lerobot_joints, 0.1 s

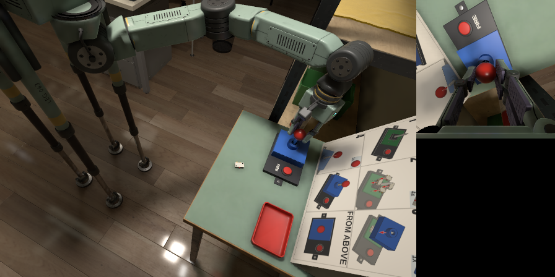R joints -49 100 87 67 82 96 94, 834 165 110, 0 0 -100, -92 39 -1, 33. Torso joints 589. Base. Camera 757 -350 617, -23 55 -80, 87 49 8
{"j1.pos": -49.5, "j2.pos": 99.5, "j3.pos": 86.6, "j4.pos": 67.4, "j5.pos": 82.3, "j6.pos": 96.4, "j7.pos": 94.1, "grip.pos": 28, "t1.pos": 588.8, "forward.pos": 0.0, "left.pos": 0.0, "turn_left.pos": 0.0}

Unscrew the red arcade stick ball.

{"j1.pos": -49.1, "j2.pos": 100.3, "j3.pos": 87.8, "j4.pos": 66.8, "j5.pos": 81.2, "j6.pos": 96.1, "j7.pos": 64.9, "grip.pos": 0, "t1.pos": 588.8, "forward.pos": -0.1, "left.pos": 0.2, "turn_left.pos": 0.0}
